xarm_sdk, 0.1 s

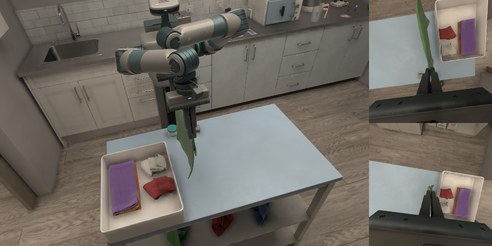R 790 -74 1193, 14 0 -99, 1 -100 0, 4. L 579 -77 1191, 0 0 -100, 0 -100 0, 5. Base. Camera 1362 -208 1761, -74 15 -66, 26 96 -7
right.set_servo_cartesian([790.2, -73.7, 1193.3, 179.8, -8.0, 0.4])
right.set_gripper_position(28)
left.set_servo_cartesian([578.7, -76.6, 1191.0, -179.8, 0.1, -0.2])
left.set_gripper_position(35)
base.move(0.0, 0.0, 0.0)

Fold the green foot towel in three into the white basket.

right.set_servo_cartesian([790.5, -75.0, 1192.5, 180.0, -8.0, 0.3])
right.set_gripper_position(0)
left.set_servo_cartesian([578.8, -77.5, 1190.9, -179.8, 0.1, -0.2])
left.set_gripper_position(42)
base.move(0.4, -60.4, 0.0)
